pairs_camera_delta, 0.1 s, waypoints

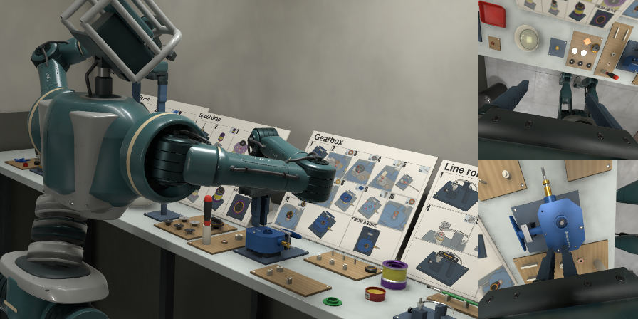R 51 155 1923, -6 98 21, -75 10 -65, 14. L -245 -148 2056, -5 98 20, 64 19 -74, 110. Base. Camera 1416, 5 -98 -20

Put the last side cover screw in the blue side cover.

R: position x=+5 y=-6 z=-1 rotation rx=-0.2 ry=+0.2 rz=-0.4 | L: position x=+0 y=+0 z=+0 | base forward=-1 left=+0 turn_left=+0.0
